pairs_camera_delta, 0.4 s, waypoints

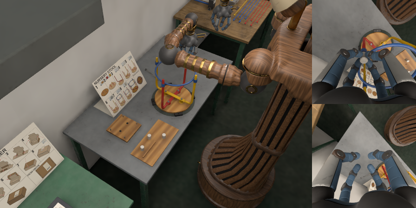R 474 -578 2088, -1 66 75, -57 62 -54, 40, tips 0 -30 179, 30 0 179, 0 30 179, -30 0 179. L 221 -346 1962, -1 66 75, 81 44 -38, 17, tips 0 17 178, 19 0 177, 1 -19 179, -18 -1 178. Base. Camera 1579, 1 -66 -75

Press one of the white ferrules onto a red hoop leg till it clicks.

R: position x=+0 y=+0 z=-1 rotation rx=+0.2 ry=+0.1 rz=+0.3 grip=+1 thumb thumb_x=+0 thumb_y=+0 thumb_z=+0 index index_x=+0 index_y=+0 index_z=+0 middle middle_x=+0 middle_y=+0 middle_z=+0 ring ring_x=+0 ring_y=+0 ring_z=+0 | L: position x=+0 y=-1 z=-1 rotation rx=+0.2 ry=+0.4 rz=-0.1 grip=+3 thumb thumb_x=+0 thumb_y=+2 thumb_z=+0 index index_x=+1 index_y=+0 index_z=+0 middle middle_x=+0 middle_y=-1 middle_z=+0 ring ring_x=-1 ring_y=+0 ring_z=+0 | base forward=+0 left=+0 turn_left=+0.0
